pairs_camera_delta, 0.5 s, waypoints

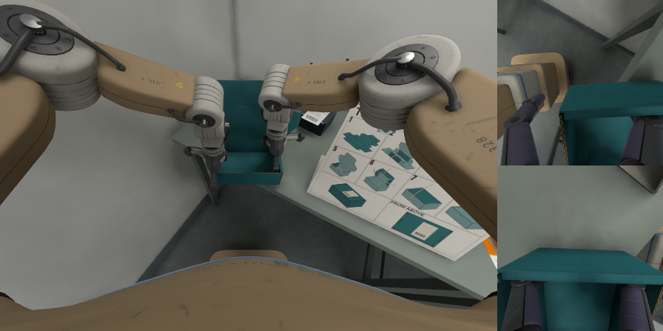R 95 -11 615, 8 57 82, -1 82 -57, 46, tips 0 -31 146, 0 32 146. L -109 37 582, -8 56 82, 3 -82 57, 112, tips 0 65 145, 0 -64 147. Base. Head 0 55. Camera 529, 0 -57 -82

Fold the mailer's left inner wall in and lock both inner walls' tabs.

R: position x=+12 y=-45 z=+36 rotation rx=+4.2 ry=-2.9 rz=+2.9 grip=+1 thumb thumb_x=+0 thumb_y=-2 thumb_z=+0 index index_x=+0 index_y=-1 index_z=+1 | L: position x=+1 y=-48 z=+37 rotation rx=-0.3 ry=-0.6 rz=+0.3 grip=-1 thumb thumb_x=+0 thumb_y=-1 thumb_z=+1 index index_x=+0 index_y=+0 index_z=+0 | base forward=+0 left=+0 turn_left=+0.0
